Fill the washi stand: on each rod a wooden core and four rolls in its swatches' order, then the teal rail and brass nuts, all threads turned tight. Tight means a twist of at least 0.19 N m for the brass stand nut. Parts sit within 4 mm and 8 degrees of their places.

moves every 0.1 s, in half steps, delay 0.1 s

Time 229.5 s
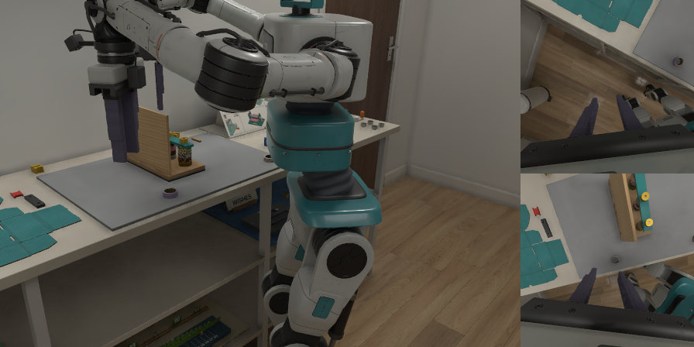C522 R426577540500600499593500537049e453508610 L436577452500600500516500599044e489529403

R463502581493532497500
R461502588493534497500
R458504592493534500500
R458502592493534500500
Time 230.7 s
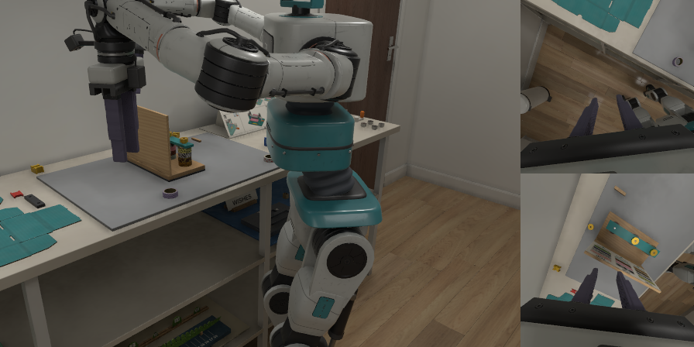C522 R398578599492598482591500459044e470519642 L436577452500600500516500599044e489529403

R457520590496536505500
R458536584496532505500
R467560571496526505500
R475580551498520504500
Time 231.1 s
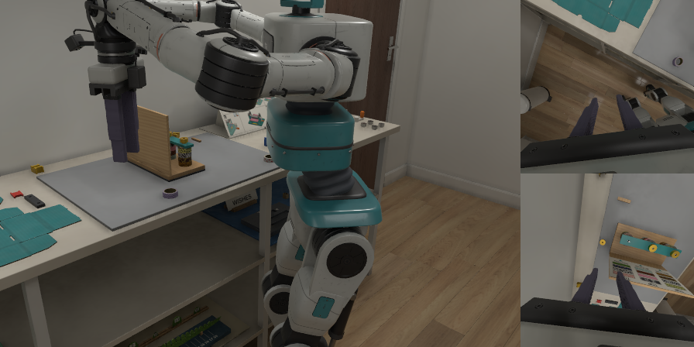C522 R387587619484597481576499435044e472525645 L436577452500600500516500599044e489529403

R485594532499514503500
R493602515
R496604505
R498602501e492532496
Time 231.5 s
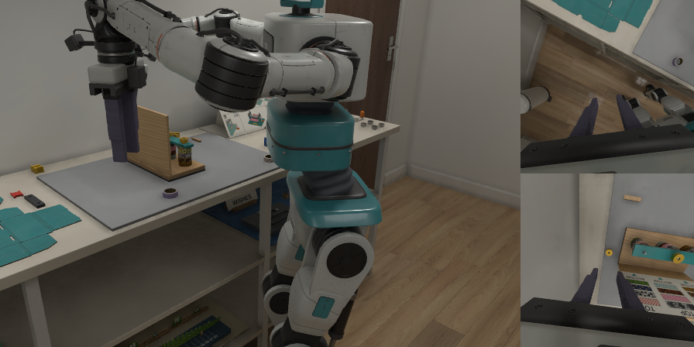C522 R385606624483597481572500431044e471531646 L436577452500600500516500599044e489529403

R501594497e490526492
R500580500
R500554500
R500530500
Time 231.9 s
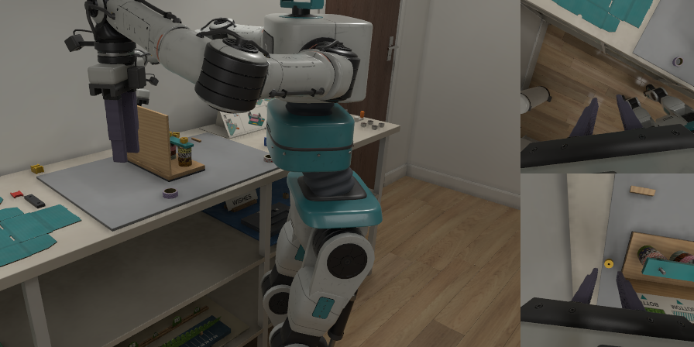C522 R385626624482597482572500431044e469538644 L436577452500600500516500599044e489529403

R500512500
R500504500
hold
hold
R502506499
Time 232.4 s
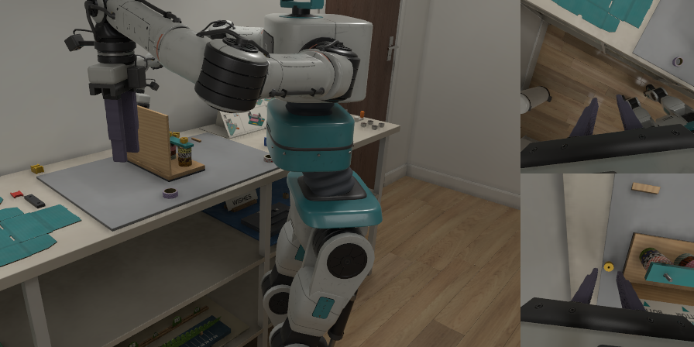C522 R385628624482597481572500431044e468540643 L436577452500600500516500599044e489529403

R502516499
R502530499
R501538497
R501532497
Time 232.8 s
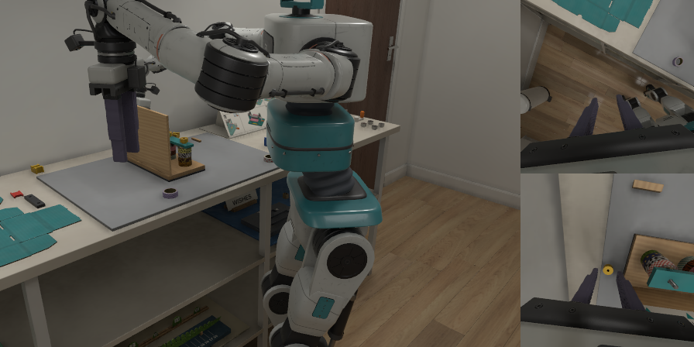C522 R386633624482597481572500431044e468541643 L436577452500600500516500599044e489529403

R500520500
R500508500
hold
hold
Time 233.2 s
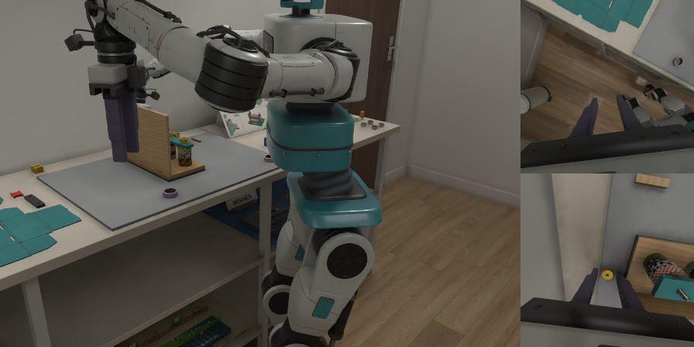C522 R386637623482597481572500431044e467543642 L436577452500600500516500599044e489529403

R501500502500502500460
R501502502500502500460
R500502500500500500460
hold
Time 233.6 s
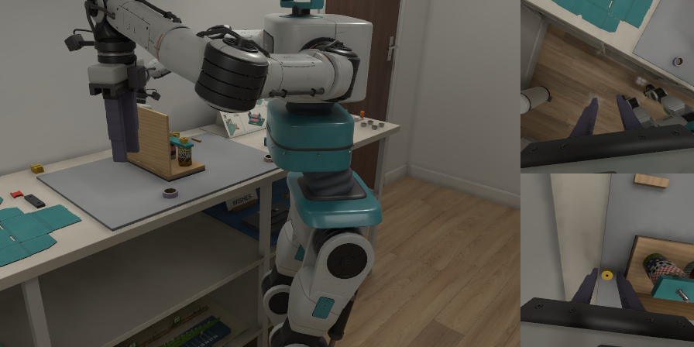C522 R386637623482597482572500430041e467543642 L436577452500600500516500599044e489529403

R500500500500500500470
hold
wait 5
R500490500
R500476500
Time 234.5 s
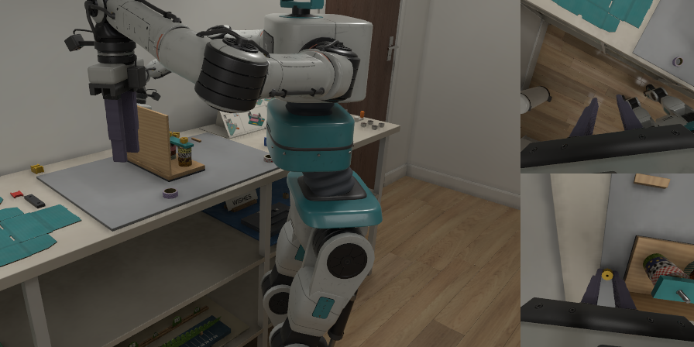C522 R386637623482597482572500430025e467543642 L436577452500600500516500599044e489529403

R502454499
R503436498500498500500
R512420497500496500500
R522414493499492498500
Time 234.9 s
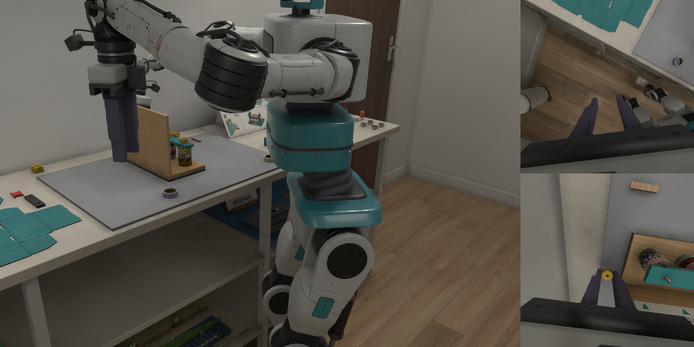C522 R386628623482597482572500431025e469539644 L436577452501600500516500599044e489529403

R536418490499488498500
R553428485500484500500
R567444481500478500500
R576462477499476498500
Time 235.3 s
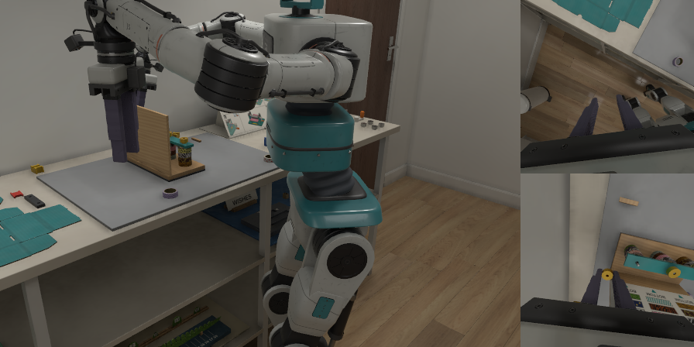C522 R394610621483597480578501437025e478533651 L436577452501600500516500599044e489529403

R567484481499480498500
R550502485499484498500
R528514491499490498500
R508518497
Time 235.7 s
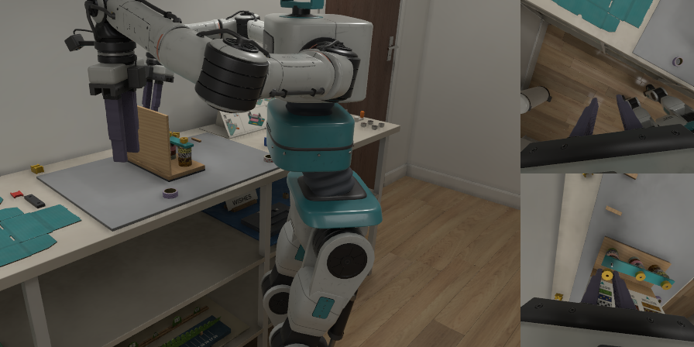C522 R408605618486597478586501450025e489533656 L436577452501600500516500599044e489529403

R500512500
hold
hold
hold
hold
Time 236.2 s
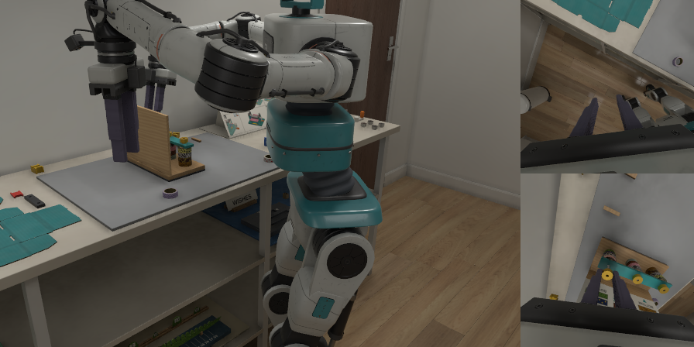C522 R409608617487597477587500451025e489534657 L436577452500600500516500599044e489529403

R502508499e503494501
R503514498
R502514499
R501512502
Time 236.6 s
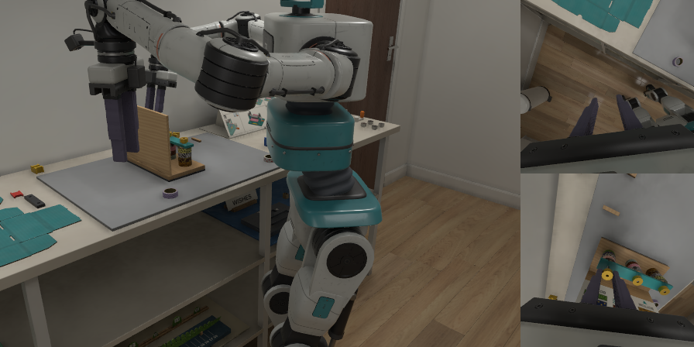C522 R410610617487597477587500451025e489533657 L436577452500600500516500599044e489529403

R501508502
R502504503
R501504502
R500506500
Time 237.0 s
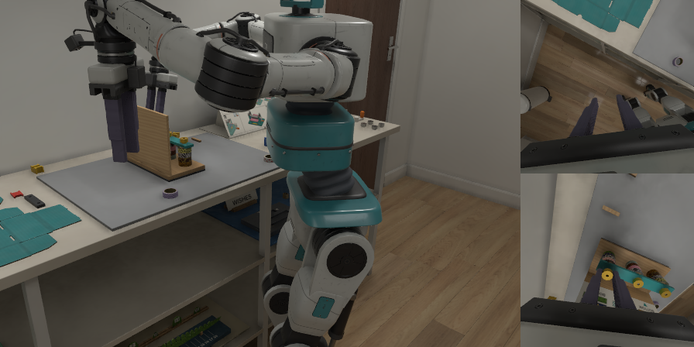C522 R410611617487596477587500451025e489534657 L436577452500600500516500599044e489529403

hold
hold
hold
R500504500
R500510500500500500510
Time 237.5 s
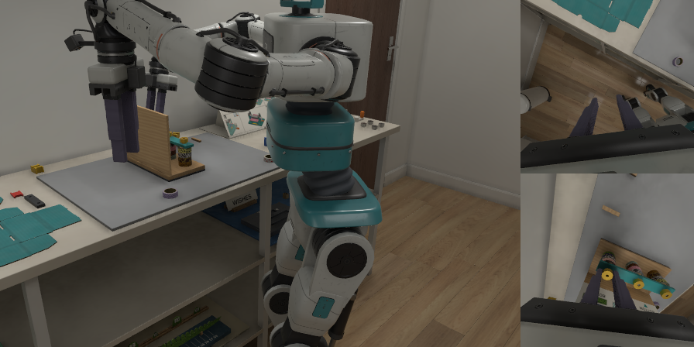C522 R410612617487597477587500451025e489534657 L436577452500600500516500599044e489529403

R500508500500500500509
hold
hold
hold
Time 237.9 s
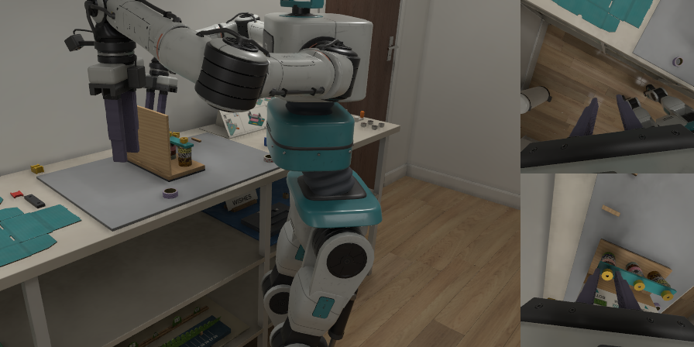C522 R410613617487597477587500451035e489534657 L436577452500600500516500599044e489529403

R500502500503496498500
R501502502507490495500
R503502501514482493500
R503502501520474491500
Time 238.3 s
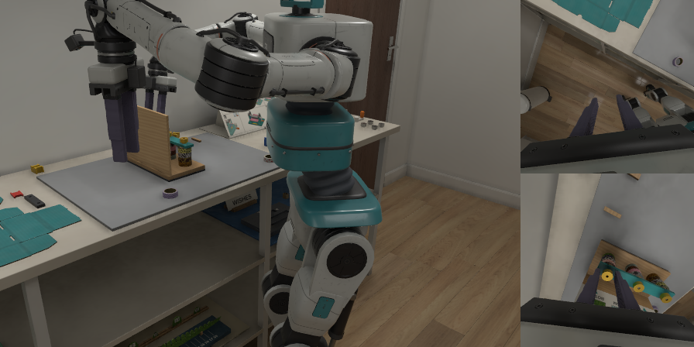C522 R410614617491598481590500456034e487534656 L436577452500600500516500599044e489529403

R501502502525472490500
R499502503523474491500
R499500503517480493500
R499500503511482498500
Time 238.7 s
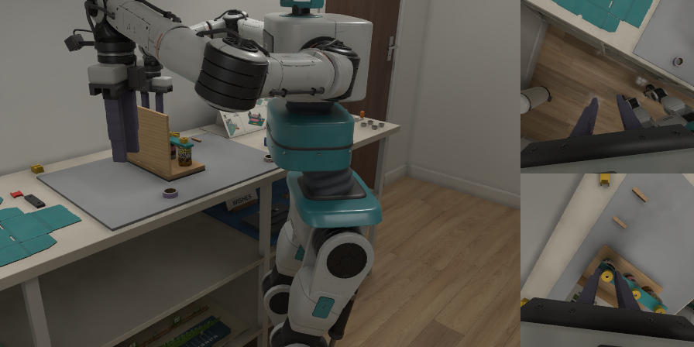C522 R410614618499600496597500475034e479532651 L436577452500600500516500599044e489529403

R500500500504470499500
R500500500503452501500
R500500500500428500500e499494498
R500502500500406500500
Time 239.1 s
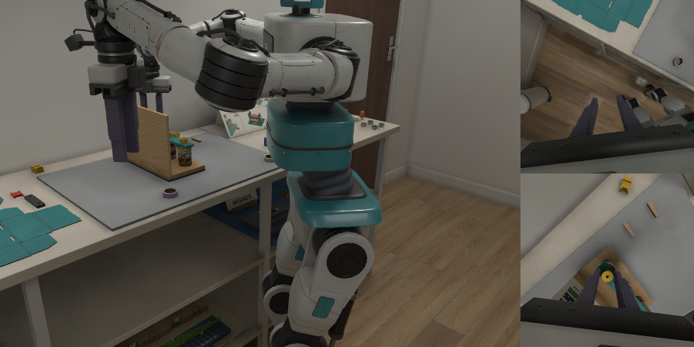C522 R410614618500600500600500505034e477531650 L436577452500600500516500599044e489529403

R498500501500396500500
R503500501500394500500
R500500500500394500500
R500500500500394500500
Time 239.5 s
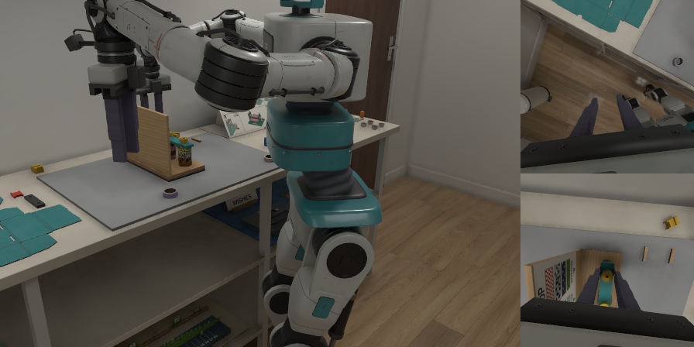C522 R410614618500600500567500574034e477532650 L436577452500600500516500599044e489529403

R500500500500394500500e500500500
R500500500500394500500
R499500498500394500500
R500500500500394500500e500500500
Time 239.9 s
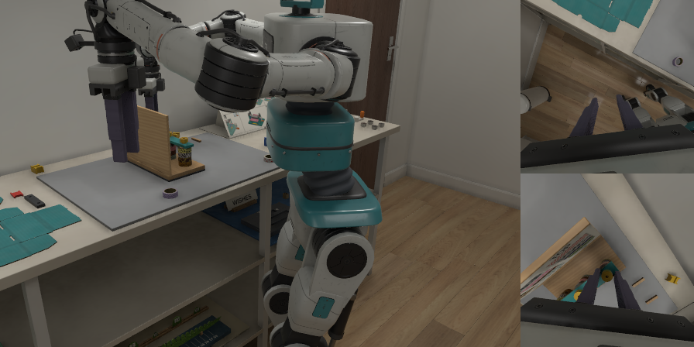C522 R410614618500600500492500600034e477532650 L436577452500600500516500599044e489529403

R501500502500394500500
R500500500500394500500
R500500500500394500500
R500500500500394500500e500498500
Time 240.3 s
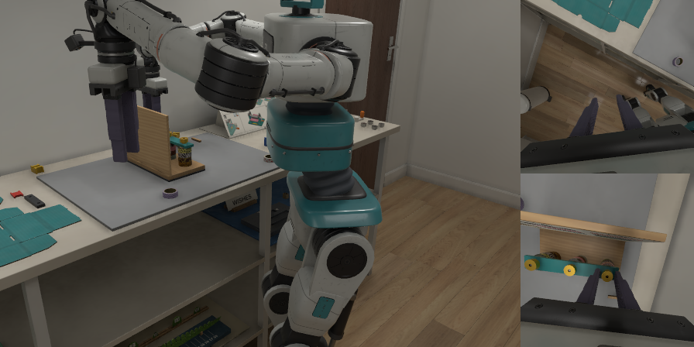C522 R410614618500600500422500562034e477533650 L436577452500600500516500599044e489529403

R500500500500394500500
R500500500500394500500
R500500500500394500500
R500500500500394500500e500500500
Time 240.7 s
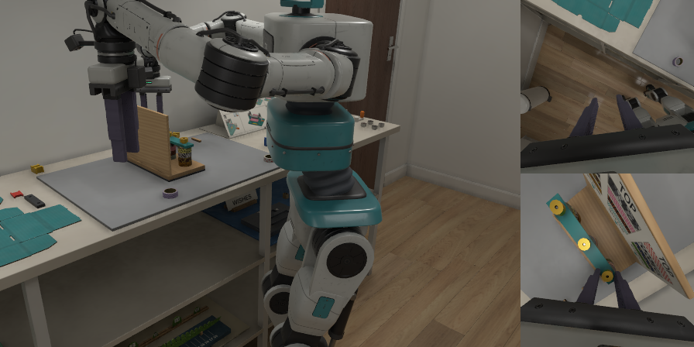C522 R410614618500600500403500476034e477533650 L436577452500600500516500599044e489529403

R500500500500394500500
R500500500500394500500
R500500500502394499500
R500500500502398499500e499496498
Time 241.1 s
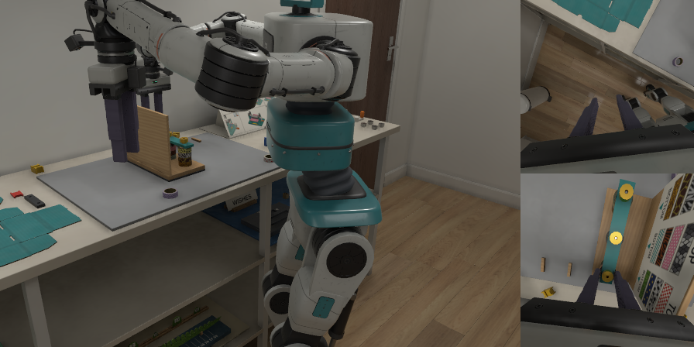C522 R410614618500600500443500418034e477533650 L436577452500600500516500599044e489529403

R500500500500416500500
R500500500500440500466
R500500500500468500500
hold
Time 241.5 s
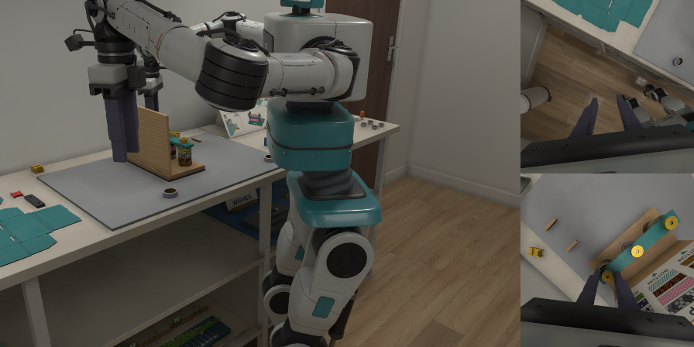C522 R410614618500600500497500400026e477533650 L436577452500600500516500599044e489529403

hold
R500500500500500500500
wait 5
R500500500500508500500
R500502500500544500500
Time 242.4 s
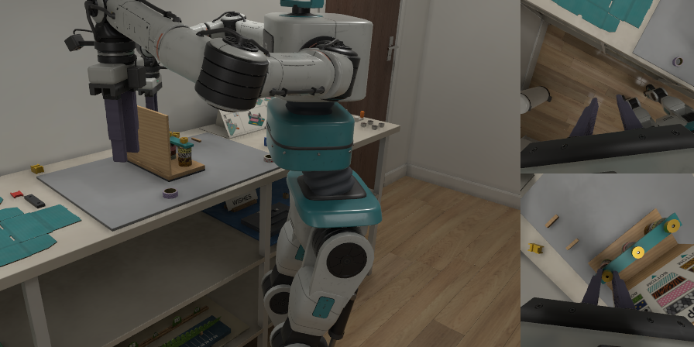C522 R410614618500600500497500400023e477533650 L436577452500600500516500599044e489529403

R500502500500582500500
R500502500500598500500e499492498
R500502500500600500500
R500502500500602500500
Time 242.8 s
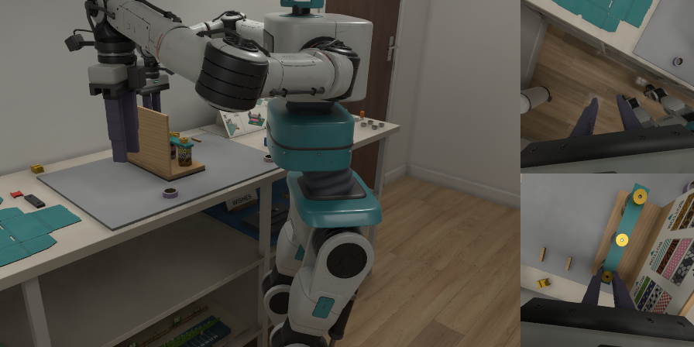C522 R410614618500600500440500420023e477533650 L436577452500600500516500599044e489529403

R500502500500602500500
R501502502500602500500
R501502502500602500500
R501502502500602500500e500498500
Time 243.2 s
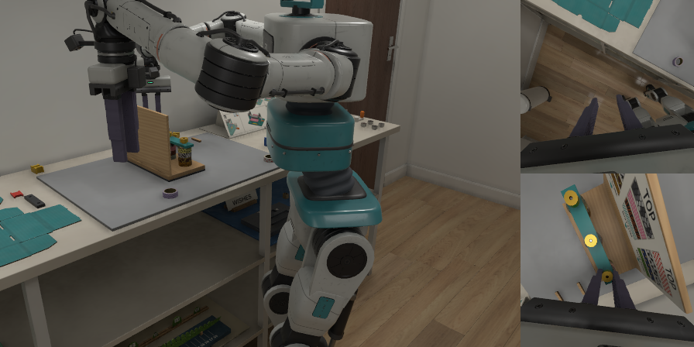C522 R410614618500600500401500486023e477533650 L436577452500600500516500599044e489529403

R500502500500602500500
R500502500500602500500
R501502502500602500500e499494498
R501502502500602500500
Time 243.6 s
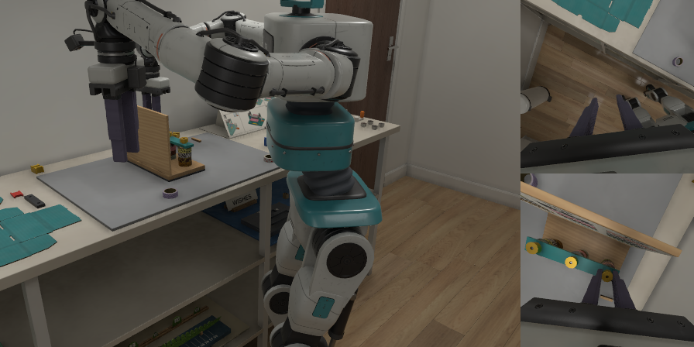C522 R410614618500600500420500560023e477533650 L436577452500600500516500599044e489529403

R501502502500602500500
R501502502500602500500
R501502502500602500500
R500502500500602500500
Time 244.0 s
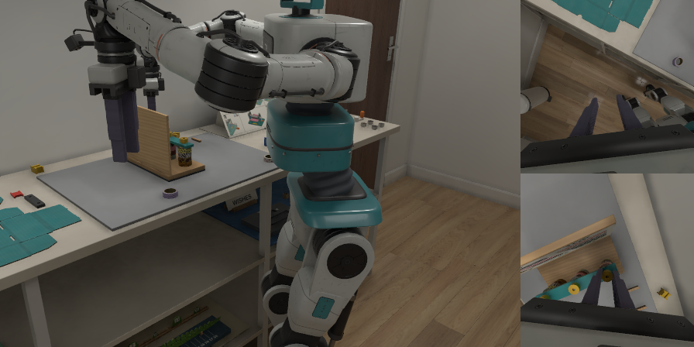C522 R410614618500600500485500599023e477532650 L436577452500600500516500599044e489529403

R500502500500602500500e499492498
R500502500498602501500
R500502500500602500500
R500502500500602500500
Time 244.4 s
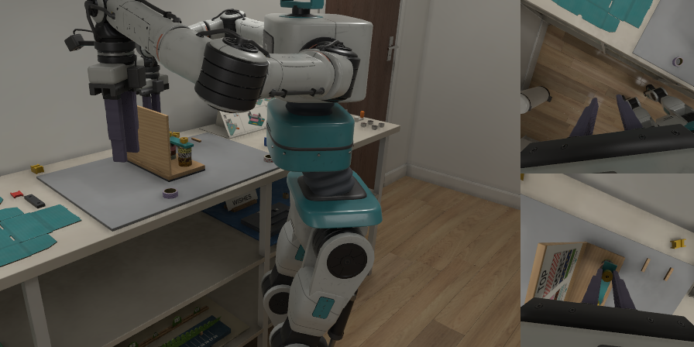C522 R410614618500600500559500580023e477531649 L436577452500600500516500599044e489529403

R500502500500602500500
R500502500500602500500e499492498
R500502500500602500500
R500502500500602500500
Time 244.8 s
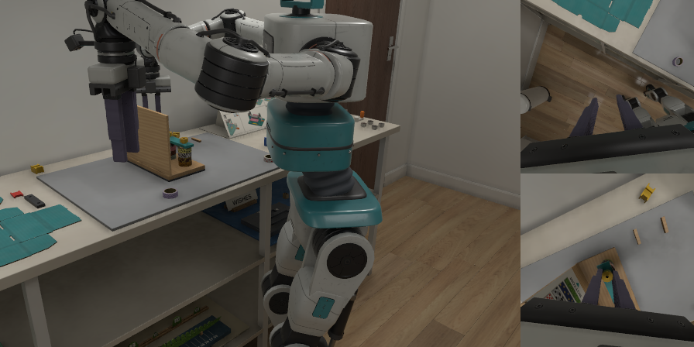C522 R410614618500600500599500515023e477531649 L436577452500600500516500599044e489529403

R500502500500602500500
R500502500500602500500
R500502500500594500511
R500502500500558500500
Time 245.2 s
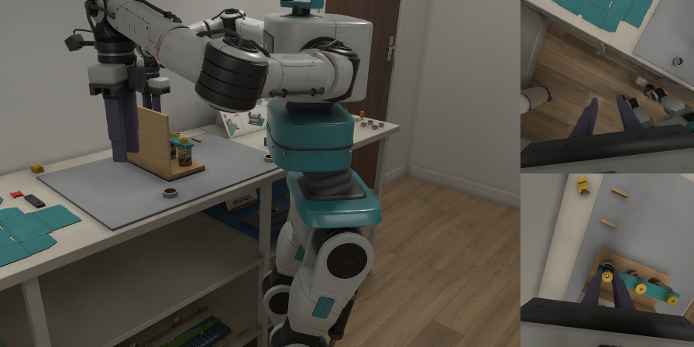C522 R410614618500600500581500441023e477531649 L436577452500600500516500599044e489529403

hold
hold
hold
hold
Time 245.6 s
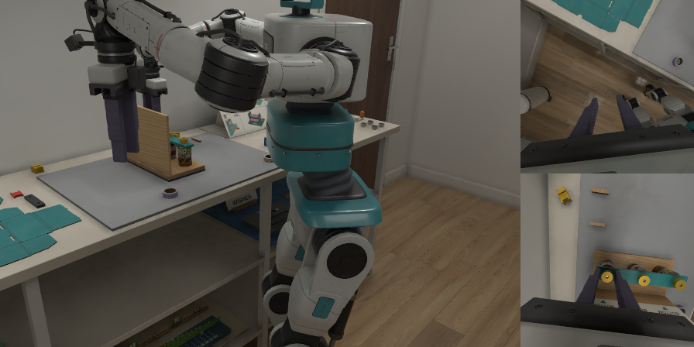C522 R410615618500600500570500429034e477531649 L436577452500600500516500599044e489529403

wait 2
R500498500500478500500
R500498500500452500500e499492498
R500500500500426500500
R500500500500404500500
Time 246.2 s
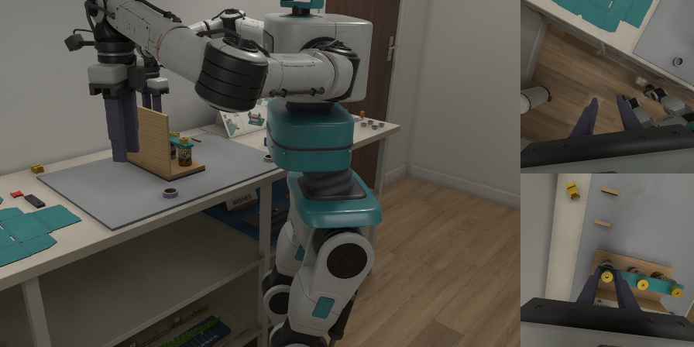C522 R411614618500600500582500442034e477530649 L436577452500600500516500599044e489529403

R500500500500396500500
R500500500500394500500
R500500500500394500500
R498500501500394500500e500500500
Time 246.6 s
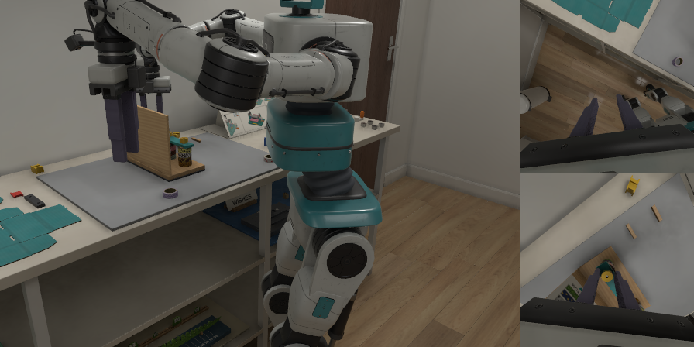C522 R411614618500600500599500515034e477531649 L436577452500600500516500599044e489529403

R498500501500394500500
R500500500500396500500
R500502500500396500500
R500500500498394501500e504498502
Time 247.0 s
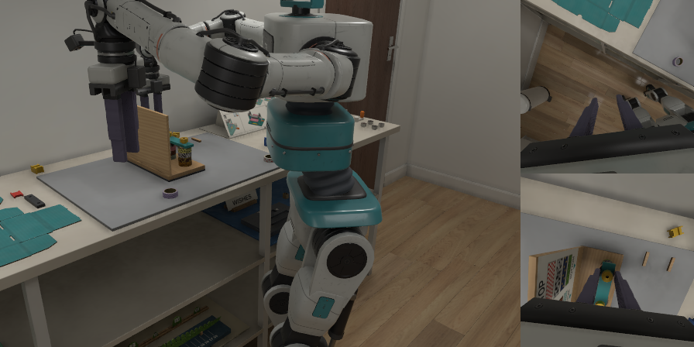C522 R410614618500600500557499582034e477532650 L436577452500600500516500599044e489529403

R500500500498394501500
R500500500500394500500
R500500500502394499500
R499498498500394500500
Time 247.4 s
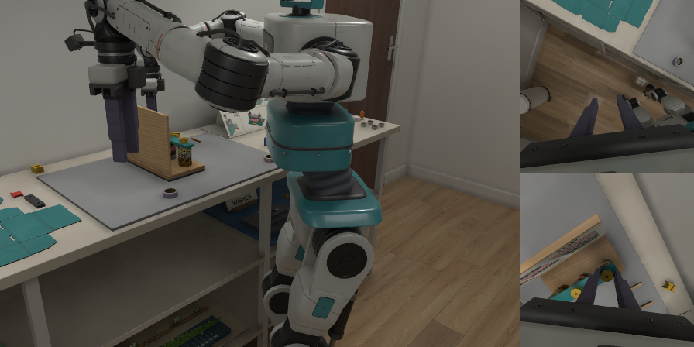C522 R410615618500600500479500598034e477532650 L436577452500600500516500599044e489529403

R502500499500394500500e500498500
R501502502500396500500
R500500500500396500500
R500500500500394500500
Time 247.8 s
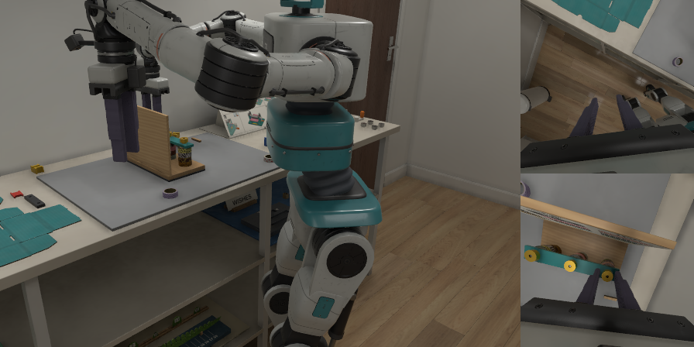C522 R410614618500600500415500552034e477533650 L436577452500600500516500599044e489529403

R500500500500394500500e500500500
R500500500500394500500
R500500500500394500500
R500500500500394500500
